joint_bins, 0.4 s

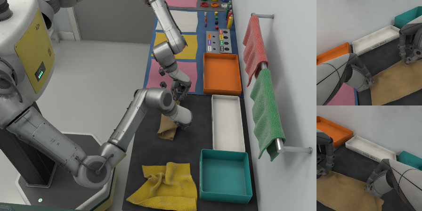R joints 42 25 -54 101 27 -82 76, 636 -21 38, -15 23 -96, 98 -7 -17, 0, tips 17 44 133, 18 59 134, 7 49 68, -11 47 61. L joints 78 50 -96 92 -118 42 -99, 628 117 38, -16 -23 -96, -98 -2 17, 0, tips 18 -46 133, 18 -58 135, 7 -49 68, -11 -47 60. Torso joints 701. Base. Camera 608 -766 1036, -5 64 -77, 100 7 0

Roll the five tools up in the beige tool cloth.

138 125 132 108 160 124 118 0 128 128 128 128 129 128 128 128 128 128 128 128 126 119 126 96 185 131 74 0 128 128 128 128 128 128 128 128 128 128 128 128 129 128 128 128
